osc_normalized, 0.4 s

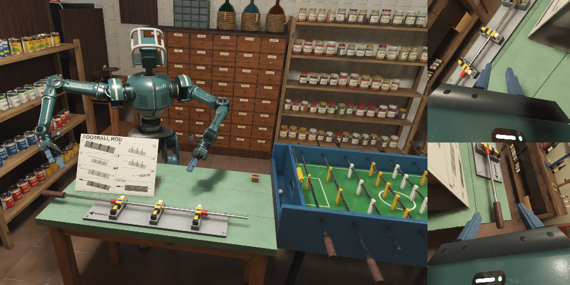R 379 -552 162, 80 27 -53, 59 -35 72, 80. L 635 62 158, 37 -65 -67, -87 2 -50, 32. Base. Camera 1837 -345 927, -82 37 -44, 39 92 4

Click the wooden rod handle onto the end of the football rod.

[0.020, -0.004, -0.062, -0.012, 0.012, -0.049, -0.04, 0.000, 0.000, 0.000, 0.000, 0.000, 0.000, 0.42, 0.000, 0.000, 0.000]
